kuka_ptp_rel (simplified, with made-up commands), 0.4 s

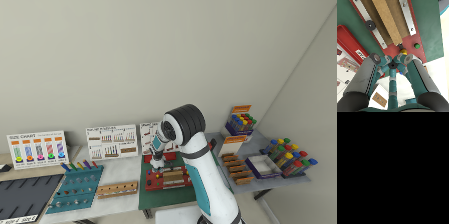R joints -27 34 121 -2 24 -70, 454 199 131, 2 -1 -100, -16 99 -1, 19, tips 0 -17 147, 16 -5 147, 10 14 146, -11 15 146, -16 -5 147. Torso joints 755. Base. Camera 29 179 956, 80 -9 -60, -11 -99 0

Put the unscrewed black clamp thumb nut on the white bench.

PTP_REL {A1 -4.32, A2 8.97, A3 -18.40, A4 -0.30, A5 10.91, A6 35.12}
GRIP(3.7)
